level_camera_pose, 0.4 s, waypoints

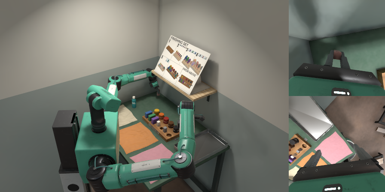R 225 1054 1202, 0 100 0, 5 0 -100, 110. L 111 1246 2024, 34 94 7, 20 0 -98, 22. Base. Camera 1321, -1 54 84, 100 1 0
R556764551500600500505500400110 L528812756534594507520500402022 B500500500

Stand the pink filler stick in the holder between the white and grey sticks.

L523807739533594511528501404018
